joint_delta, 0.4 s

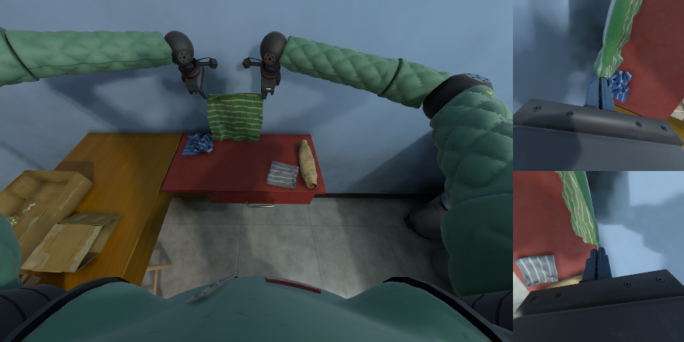R joints 86 33 -83 103 68 -82 -20, 842 -32 1056, 39 11 -92, 92 -1 39, 2. L joints 104 49 -105 106 80 -65 -32, 845 219 1056, 38 -11 -92, -92 2 -38, 3. Torso joints 683. Base. Head 0 52. Camera 141 2 1434, 61 0 -79, 0 -100 0

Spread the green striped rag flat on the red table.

R491487489456444543480498 L488478485457449555501497 T498 B500500500 E501500
